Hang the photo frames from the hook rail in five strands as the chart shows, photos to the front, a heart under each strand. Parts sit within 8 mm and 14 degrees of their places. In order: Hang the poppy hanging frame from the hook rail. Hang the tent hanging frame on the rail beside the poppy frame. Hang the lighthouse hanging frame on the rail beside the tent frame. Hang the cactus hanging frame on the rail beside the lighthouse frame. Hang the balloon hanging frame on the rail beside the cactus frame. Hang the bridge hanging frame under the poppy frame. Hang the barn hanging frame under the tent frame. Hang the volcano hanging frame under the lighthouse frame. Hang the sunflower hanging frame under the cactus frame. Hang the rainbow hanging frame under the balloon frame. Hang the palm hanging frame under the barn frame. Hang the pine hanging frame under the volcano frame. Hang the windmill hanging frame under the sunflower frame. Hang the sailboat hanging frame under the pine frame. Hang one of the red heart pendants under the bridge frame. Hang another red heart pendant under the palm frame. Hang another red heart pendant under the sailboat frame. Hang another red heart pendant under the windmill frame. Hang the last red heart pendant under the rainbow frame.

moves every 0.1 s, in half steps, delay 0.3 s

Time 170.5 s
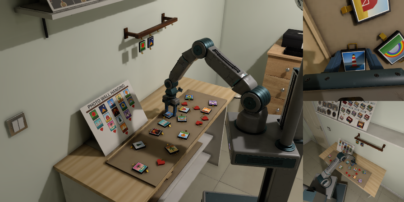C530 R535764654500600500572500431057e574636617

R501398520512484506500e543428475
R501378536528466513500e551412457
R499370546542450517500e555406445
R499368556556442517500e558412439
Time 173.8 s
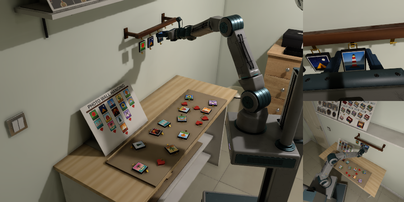C530 R517643708418517555556500583057e604603603

R496506504510500514500
hold
hold
R500500500502500500500
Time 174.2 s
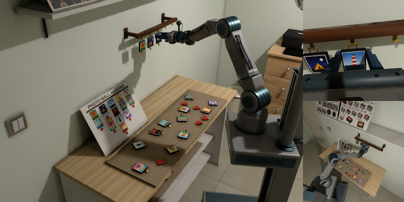C530 R516645709417506556556500583057e601605605

hold
hold
R500500500498500500514
hold
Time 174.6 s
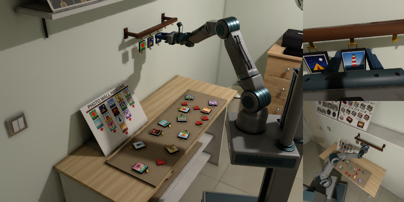C530 R516645709417503556556499583057e601606606

hold
hold
R502500498
R512500490
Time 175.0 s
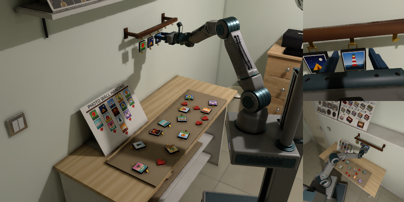C530 R516645709417503556556500583071e601606606

R527502477
R541514449502502498500
R548528421504500496500
R541546397510498486500
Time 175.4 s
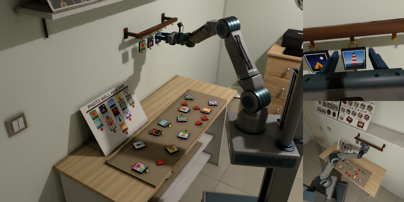C530 R517645708417503556556500583071e601605605

R531558387519498476500
R521568383529496465500
R513572382535494453500
R511576384540490443500
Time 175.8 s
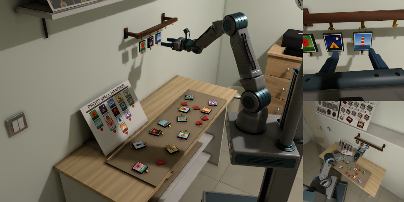C530 R526653691417505556555492583071e606598596

R509578382542486437500
R507580384540482435500
R505580384538478435500
R505582386536472433500
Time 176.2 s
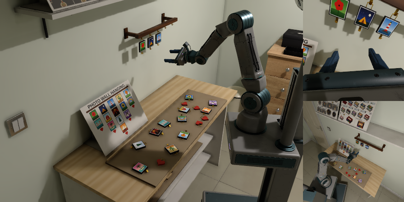C530 R530668666419520555541452578071e608593584

R505582386534468431500
R505584386532464431500
R503584386528460433500
R503586386524456433500
